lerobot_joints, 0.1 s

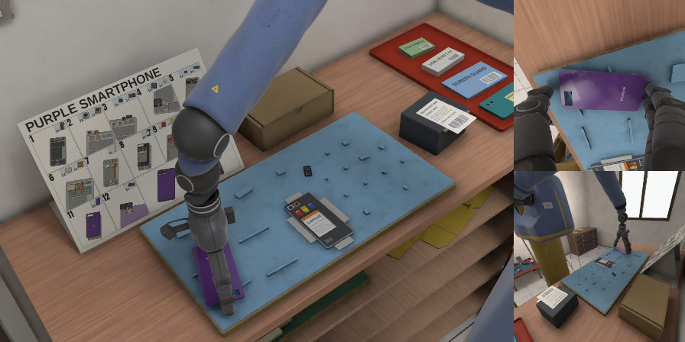R joints 108 -9 -125 96 -51 13 -139, 641 236 46, 0 0 -100, 90 -44 0, 152, tips 0 -92 176, 15 90 178, -15 91 178. Torso joints 702. Camera -46 645 1034, 58 -45 -68, -67 -74 -8
{"j1.pos": 107.7, "j2.pos": -9.2, "j3.pos": -124.6, "j4.pos": 96.0, "j5.pos": -51.4, "j6.pos": 13.4, "j7.pos": -139.2, "grip.pos": 100, "thumb_x.pos": 0.0, "thumb_y.pos": -92.1, "thumb_z.pos": 176.2, "index_x.pos": 15.2, "index_y.pos": 90.5, "index_z.pos": 178.0, "middle_x.pos": -15.2, "middle_y.pos": 90.6, "middle_z.pos": 178.1, "t1.pos": 701.6}

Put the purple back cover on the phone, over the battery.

{"j1.pos": 107.3, "j2.pos": -9.3, "j3.pos": -124.9, "j4.pos": 96.0, "j5.pos": -51.3, "j6.pos": 13.0, "j7.pos": -139.1, "grip.pos": 100, "thumb_x.pos": 0.0, "thumb_y.pos": -91.7, "thumb_z.pos": 176.4, "index_x.pos": 15.2, "index_y.pos": 89.9, "index_z.pos": 178.1, "middle_x.pos": -15.2, "middle_y.pos": 90.1, "middle_z.pos": 178.3, "t1.pos": 701.6}
